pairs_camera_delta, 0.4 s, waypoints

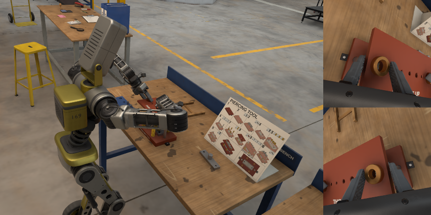R 34 55 1580, 13 40 91, 41 81 -41, 48. L -81 -47 1723, 54 74 41, 57 4 -82, 49. Base. Camera 1032, 10 -85 -51

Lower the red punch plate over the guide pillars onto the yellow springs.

R: position x=-11 y=-5 z=+10 rotation rx=+3.7 ry=-0.1 rz=-2.8 grip=-10 | L: position x=+6 y=+12 z=-10 rotation rx=+0.0 ry=+4.2 rz=-2.0 grip=-10
